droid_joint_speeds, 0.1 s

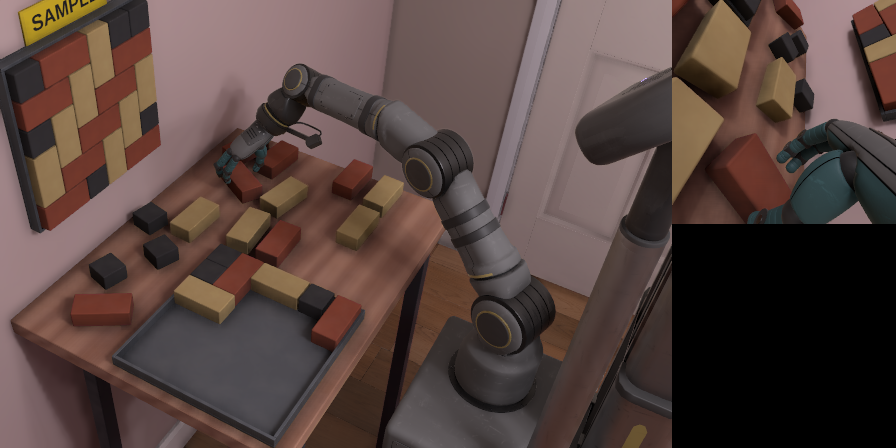R joints 17 39 -3 60 40 64 -99, 625 -92 40, 26 -15 -96, 48 88 0, 50, tips 12 8 105, 18 70 105, 3 70 105. Torso joints 357. Base. Camera -24 886 940, 31 -69 -66, -88 -47 7

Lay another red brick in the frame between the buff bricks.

[0.00, 0.00, 0.00, 0.00, 0.00, 0.00, 0.00, 0.38, 0.000, 0.000, 0.000, 0.000, 0.000, 0.000, 0.000, 0.000, 0.000, 0.000, 0.000, 0.000, 0.00]
